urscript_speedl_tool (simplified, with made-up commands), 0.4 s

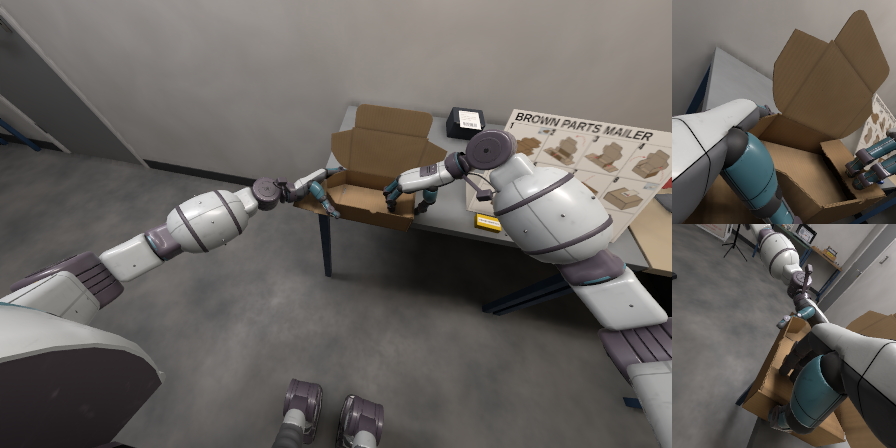R 205 532 401, -4 100 1, -97 -4 24, 50, tips 21 22 153, 30 93 155, 7 92 154. L 32 571 483, 90 34 -29, -31 2 -95, 119, tips 21 27 144, 33 -143 145, 7 -139 152. Base. Camera 1381, 0 84 54, 100 0 0

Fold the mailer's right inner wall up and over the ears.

right: speedl(in_tool([-0.005, 0.006, 0.023, 0.04, 0.00, 0.02]), a=5)
right: rq_move(173)
right: set_thumb([0.000, 0.007, -0.003])
right: set_index([0.000, -0.014, -0.003])
right: set_middle([-0.003, -0.002, -0.001])
left: speedl(in_tool([0.000, 0.000, 0.000, 0.00, 0.00, 0.00]), a=5)
left: rq_move(0)
left: set_thumb([0.003, 0.000, 0.000])
left: set_index([-0.003, -0.001, -0.001])
left: set_middle([0.000, 0.000, 0.000])
set_base([0.000, 0.000, 0.000])
